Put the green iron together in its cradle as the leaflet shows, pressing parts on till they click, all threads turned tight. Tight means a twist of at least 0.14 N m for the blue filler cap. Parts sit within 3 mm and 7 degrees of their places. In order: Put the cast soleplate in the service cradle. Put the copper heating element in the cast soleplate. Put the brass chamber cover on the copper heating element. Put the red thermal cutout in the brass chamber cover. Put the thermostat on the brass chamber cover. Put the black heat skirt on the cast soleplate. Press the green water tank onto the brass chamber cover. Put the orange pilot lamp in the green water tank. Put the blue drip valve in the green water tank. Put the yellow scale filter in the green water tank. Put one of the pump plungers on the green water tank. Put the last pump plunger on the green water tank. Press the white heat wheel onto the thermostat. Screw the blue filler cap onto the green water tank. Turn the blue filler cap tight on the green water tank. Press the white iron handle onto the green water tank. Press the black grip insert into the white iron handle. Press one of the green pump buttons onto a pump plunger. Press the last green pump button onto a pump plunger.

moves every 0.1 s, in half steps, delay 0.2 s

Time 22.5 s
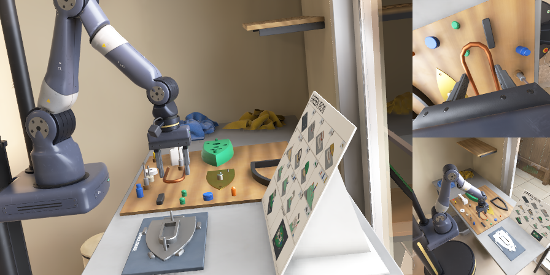C513 R464601598500600501400500504060e414476617

R497500402
R497500402
R497500402
R497500402
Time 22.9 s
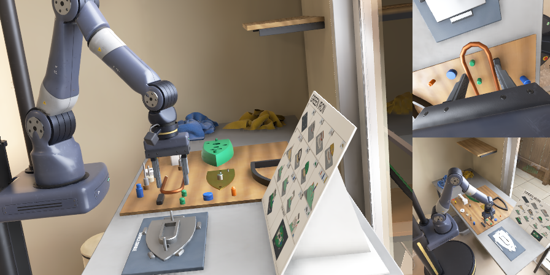C513 R463601575500600500400500504060e415479607

R497500402
R497498402
R497498402
R497500402
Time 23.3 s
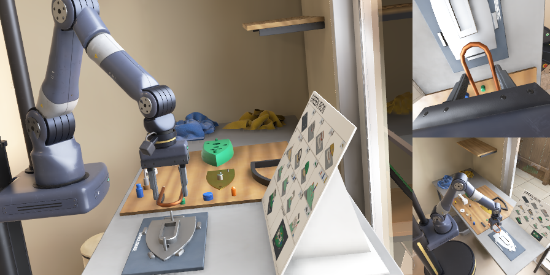C513 R463601553500600500400500504060e417484596

R497500404
R498500411
R499508435
R498518462
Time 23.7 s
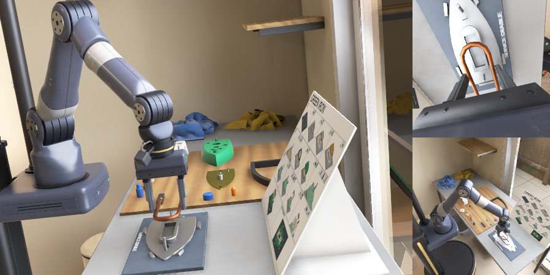C513 R463601532500600501400500505060e418491584

R499522485
R500520496
R500512500
R499504503500498500500
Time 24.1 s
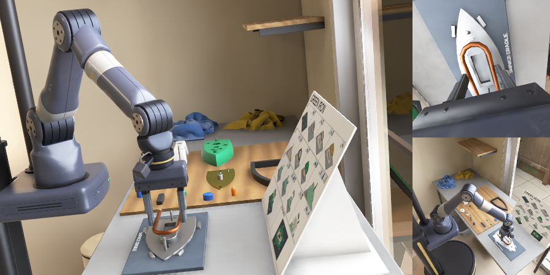C513 R463605524500600500400500505060e420497578

hold
hold
hold
hold
hold
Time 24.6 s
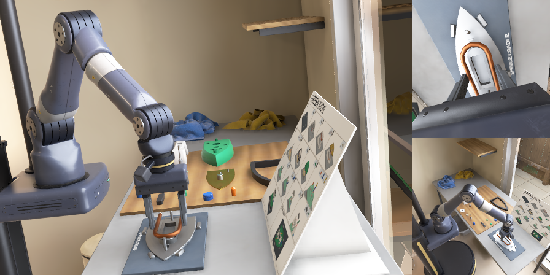C513 R463606524500600500400500504060e420498577

R499496503
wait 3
R498502501
R497504499
R497508499
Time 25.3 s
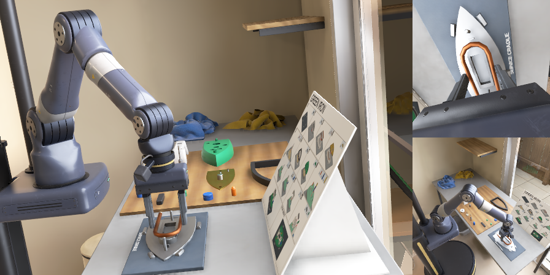C513 R463606525500600500400500504060e420497577

R498508501
R499510503
R501510502
R500510500
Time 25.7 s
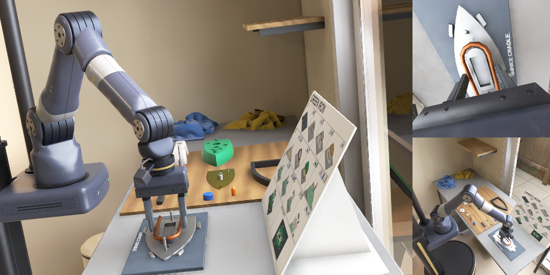C513 R462608524500600500400500504060e420498577

R498510501
R498508501
R498504501
hold
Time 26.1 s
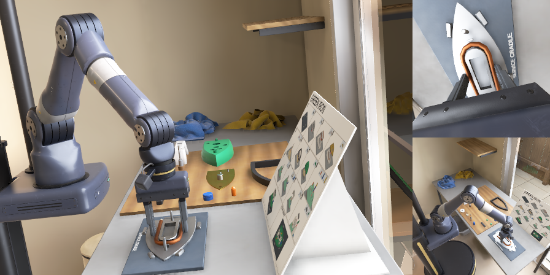C513 R463611525500600500400500504060e421499576

hold
R498498501
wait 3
R500498500500500500510
R500498500500500500508
hold
hold
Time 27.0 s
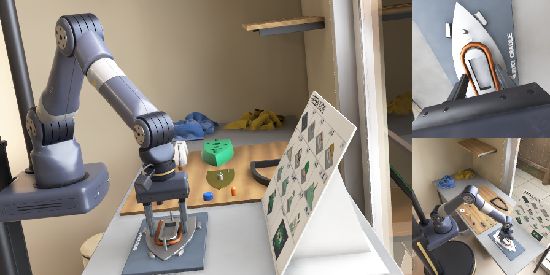C513 R462611524500600500400500504064e421500575

R499496503
R500486504
R504472516500500500463
R511456537
R519450560
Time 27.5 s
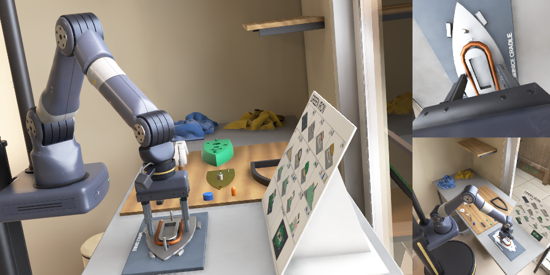C513 R463610525500600500400500504068e421499576

R527468581
R532490590
R534498593
R532498594
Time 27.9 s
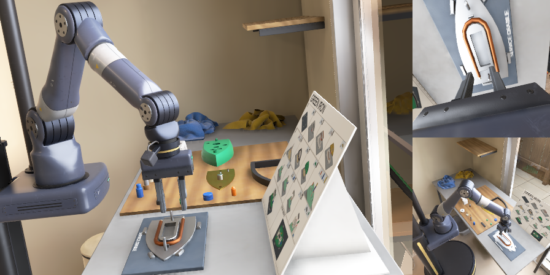C513 R466601534500600500400500504036e420492585

R531498592
R531498592
R533498596
R532500594
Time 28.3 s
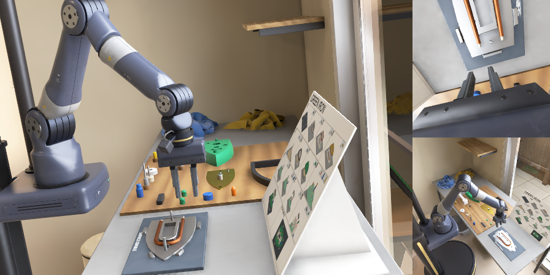C513 R474601557500600500400500504031e423488595

R532500594500502500500
R531498592
R531498592
R531500592
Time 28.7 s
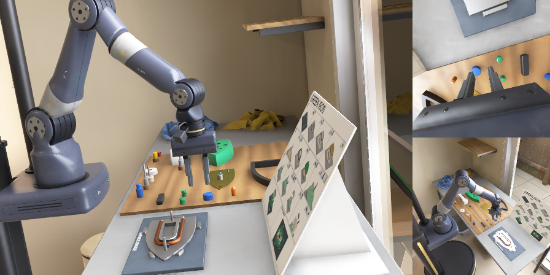C513 R481601578500600499400500504031e426485605

R532500594
R532502590
R529508584
R523514574
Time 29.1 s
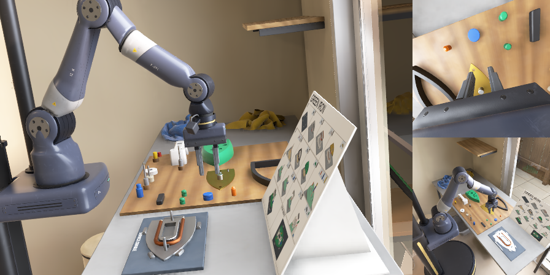C513 R489601598500600499400500505031e429485615

R516518546
R507518521
R501510506
hold
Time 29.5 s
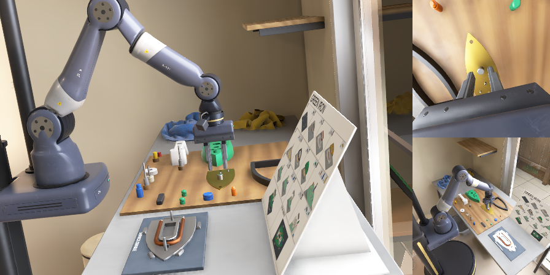C513 R494604614500600499400500505031e433487622

R499498498
hold
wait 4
R498506496
R498512496
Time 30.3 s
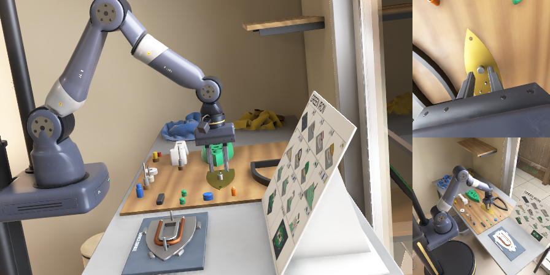C513 R494605614500600500400500505031e434488622

R499516498500498500500
R498518501
R498516501
R497512499
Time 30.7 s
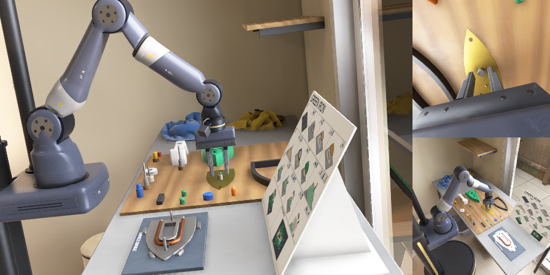C513 R494609614500600500400500504031e436489622

R497506499
R499502498
R500500500500500500477
hold
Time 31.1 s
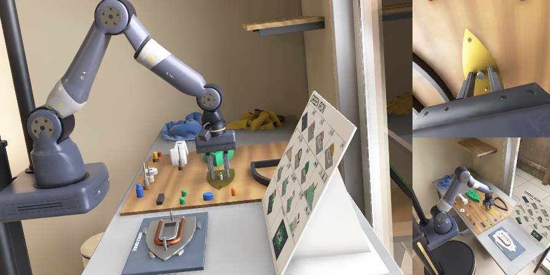C513 R494611614500600500400500504031e437491622

hold
hold
hold
hold
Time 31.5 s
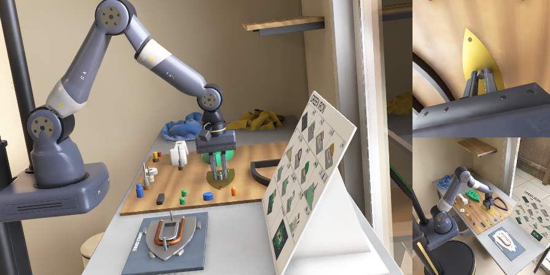C513 R495611614500600500400500504016e438491622

R497496499
R497486499
R496470493
R490452473
R483442452
R474460430
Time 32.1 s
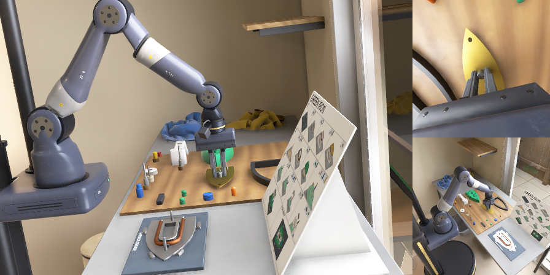C513 R494608614500600500400500504015e436489622

R466484411
R464496403
R465498401
R466498403
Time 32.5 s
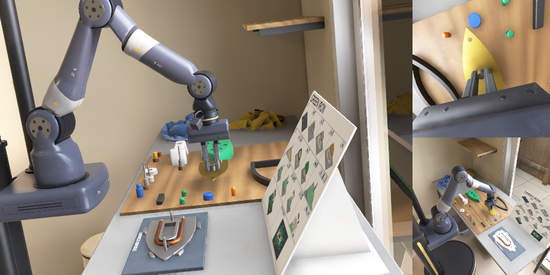C513 R490600602500600500400500504015e429485615

R465498401
R465500405
R463500402
R465498401
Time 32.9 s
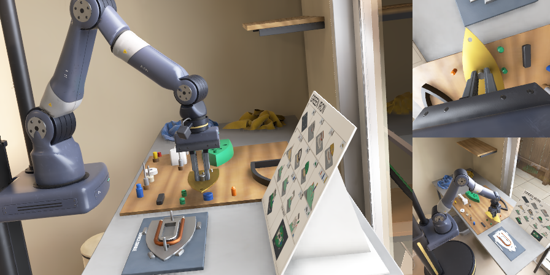C513 R482600578500600500400500504015e425485606

R467498404
R465498405
R465498405
R467498404499500498500
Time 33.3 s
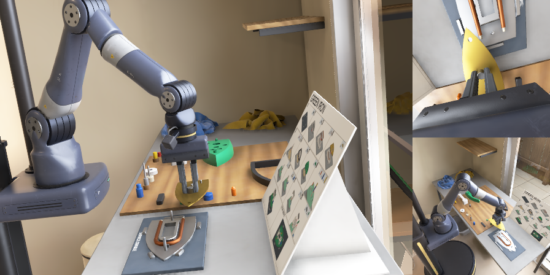C513 R474600556500600500400500504015e423488595

R465500405
R467498409
R471498420
R479504443
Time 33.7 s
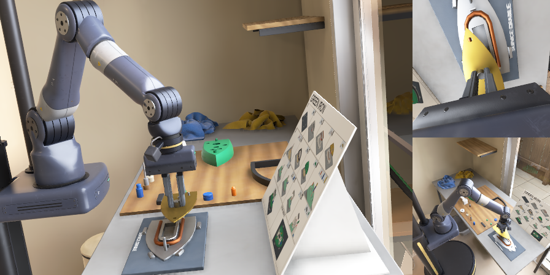C513 R467600534500600500400500504015e420492584

R489508472
R497504490
hold
hold
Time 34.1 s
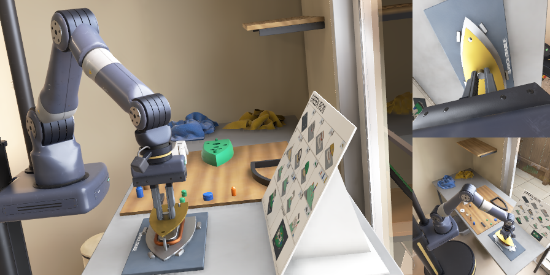C513 R462601521500600500400500504015e419496577

hold
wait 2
R500498504
hold
hold
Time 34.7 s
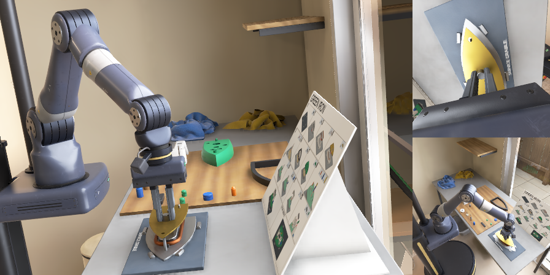C513 R462601521500600500400500504015e419497577

hold
R498500501
R498504501
R498508501498498501500
R498508501
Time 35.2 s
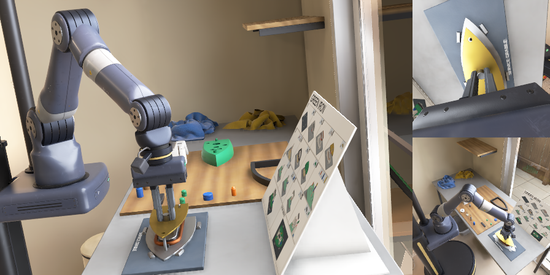C513 R462601521500600500400500504015e419497577

R499508503500500500500
R498510501
R498510501
R500508500
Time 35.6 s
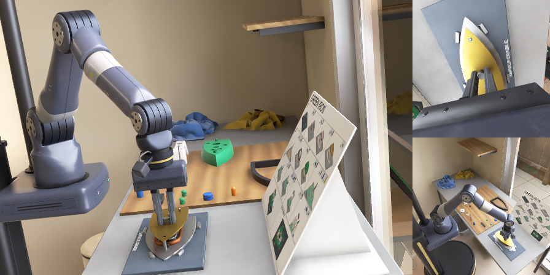C513 R462604521500600499400500503015e419497577

R500508500
R500510500
R499510503
hold
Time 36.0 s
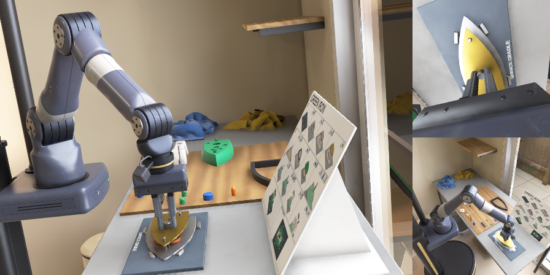C513 R462606521500600499400500503015e420499576

hold
R498502501500500500510
R498502501500500500509
hold
hold
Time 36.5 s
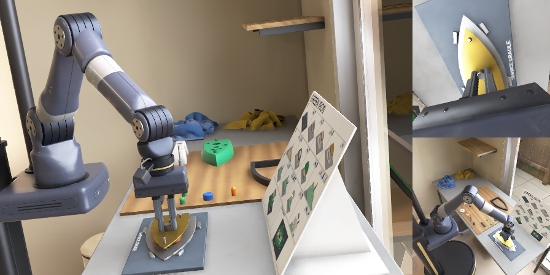C513 R462607521500600499400500503017e420499575

R499496503
R498484505
R499468512
R496446534
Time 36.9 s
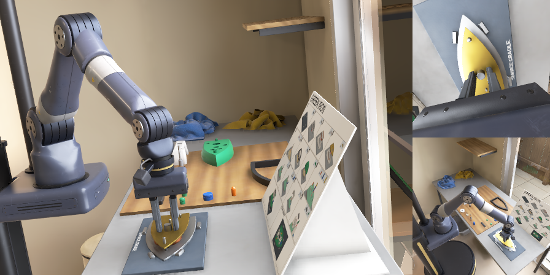C513 R462607521500600499400500503024e420499575

R494430560
R491434582
R490450596
R488472601500500500503
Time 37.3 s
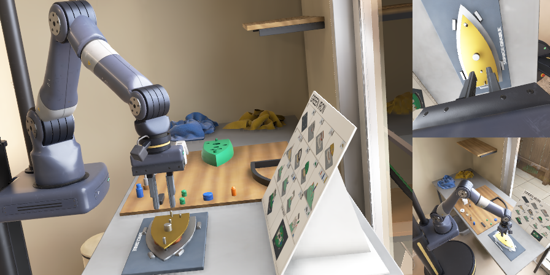C513 R461595531500600499400500503024e417491583

R489490603
R489498606
R489500606
R490500608
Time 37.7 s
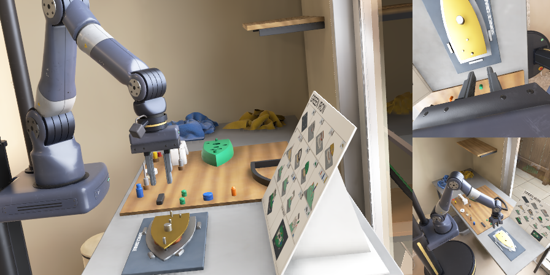C513 R459590553500600498400500503027e411480598

R489500606
R490500608503500501500
R490498605
R489498603
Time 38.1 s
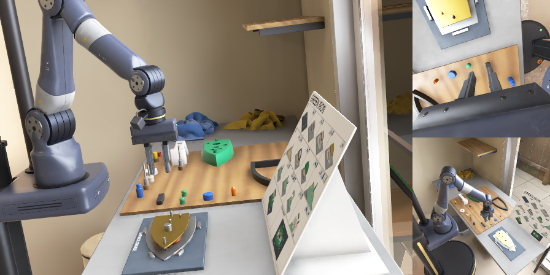C513 R457590577500600498400500503027e406475610

R489500606
R489500606
R490500608
R491500607
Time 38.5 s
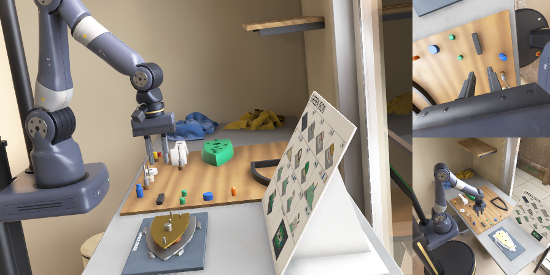C513 R454590600500600499400500503027e400471620

R492498604
R490498605
R489500606
R490500605
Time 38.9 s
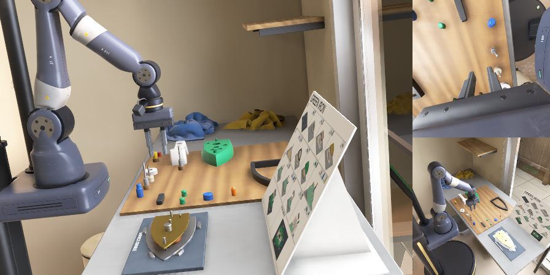C513 R452590624500600499400500503027e396470627

R492500604
R491500607
R490500605
R491498607
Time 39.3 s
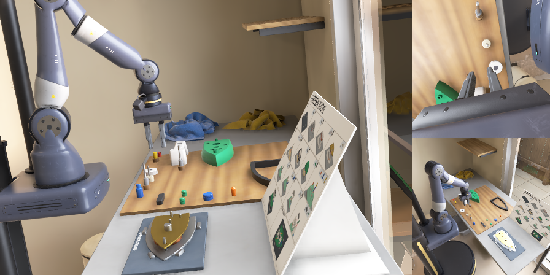C513 R450590644500600499400500503027e394470633

R491498607
R492500608503502501500
R493504606
R492520604
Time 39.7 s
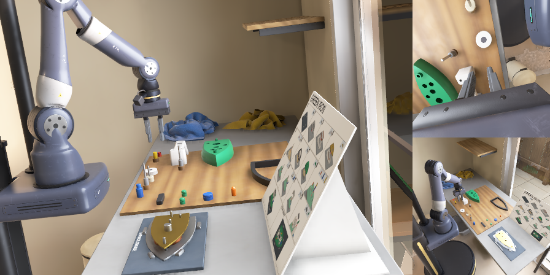C513 R447590670501600499400501503027e396471640

R493540601
R494556594
R493562585
R496550561
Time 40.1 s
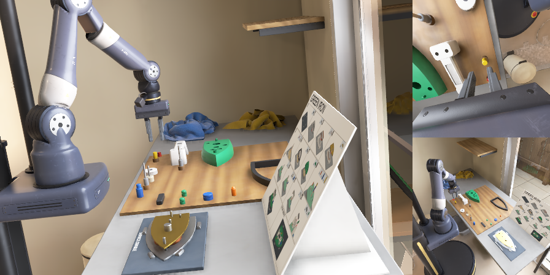C513 R445596693500600499400500504027e403474652

R498532535
R500514513
hold
hold
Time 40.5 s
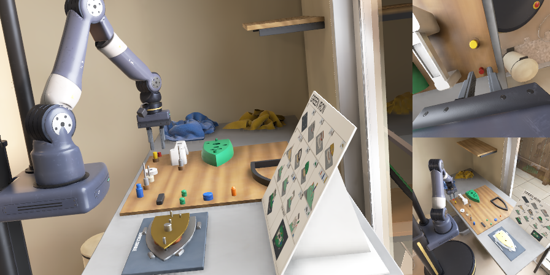C513 R444606704500600500400500504027e409481664

hold
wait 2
R500500496
hold
hold
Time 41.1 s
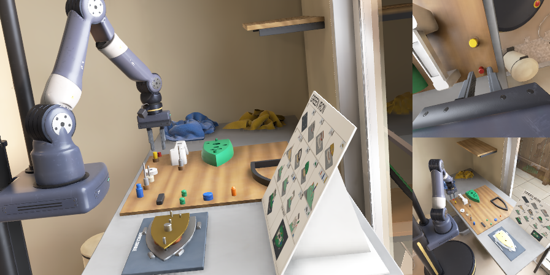C513 R445606704500600500400500504027e409481665

hold
R499504498
R499510498
R499516498
R499518498
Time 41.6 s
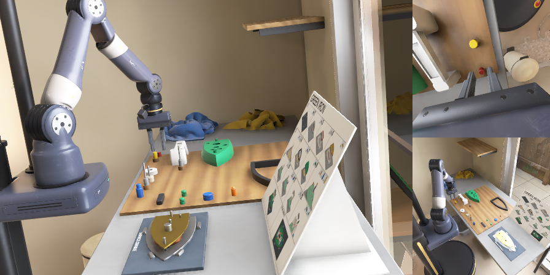C513 R445607704500600500400500504027e410482665

R499514498
R499510498
R499506498
R499504498
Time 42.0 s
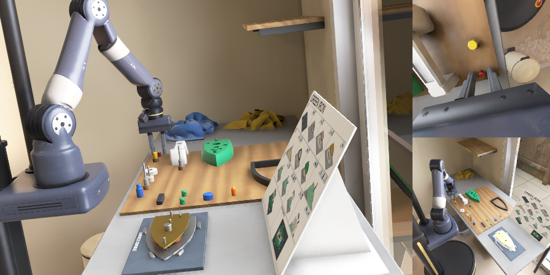C513 R445610704500600500400500504027e411483667

hold
hold
R499498498499498498473
hold
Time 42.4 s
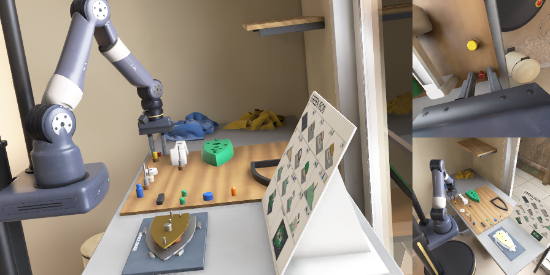C513 R444611704500600500400500504027e412484667

R500498500500500500500
hold
R499500498
hold
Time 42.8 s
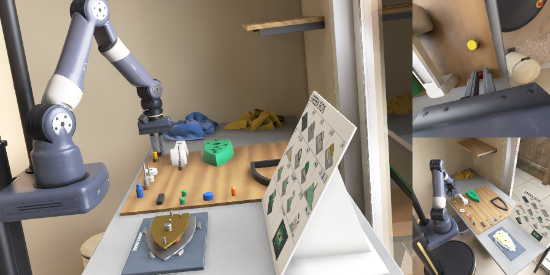C513 R445611704501600500400501503012e412484668

R499496498
R498484496
R501468493
R504446473
R507432449
R509446423
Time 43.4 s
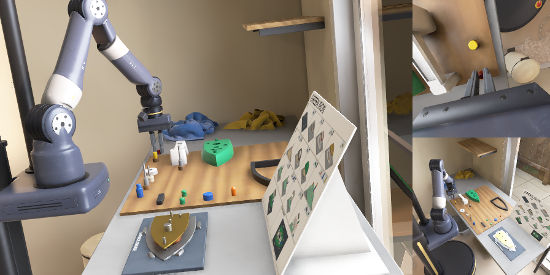C513 R445608704501600500400501503012e410482665

R512470408
R513486398
R514496395
R516500394
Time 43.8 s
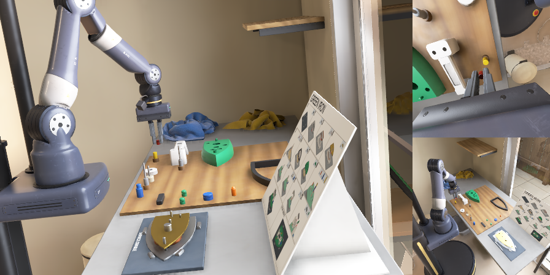C513 R447597688501600500400501503012e404475652

R515500397
R514500395
R515500392
R515500397
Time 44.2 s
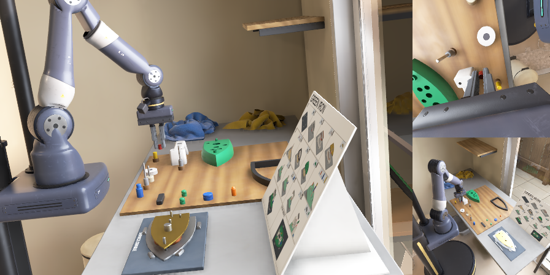C513 R450596666500600500400500503012e402472642

R514500395
R516500394
R517500396
R516500394
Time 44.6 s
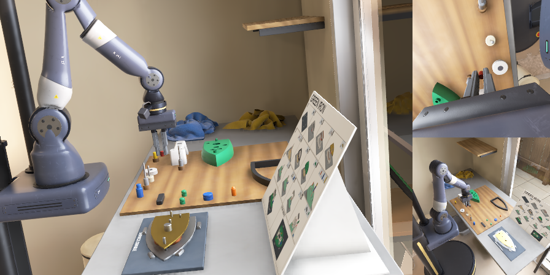C513 R453596643500600500400500503012e402471633

R515500397
R516500394
R516500394
R514500395
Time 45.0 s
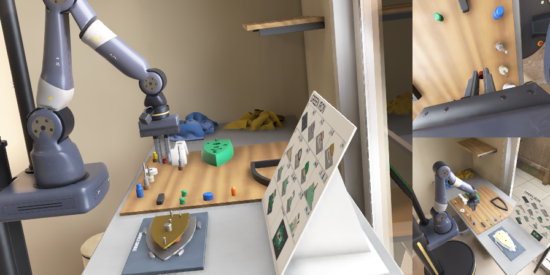C513 R456596620500600500400500503012e404472626

R516500394
R517500396
R517500396
R517500396
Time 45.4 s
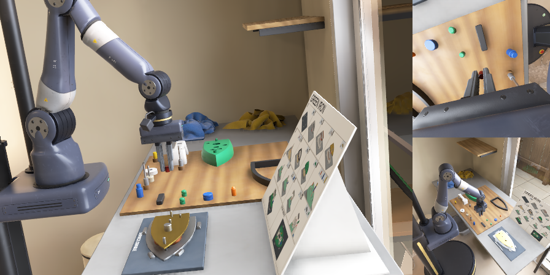C513 R459596600500600500400500503012e408474617

R516500398
R515500397
R513500398
R514500395
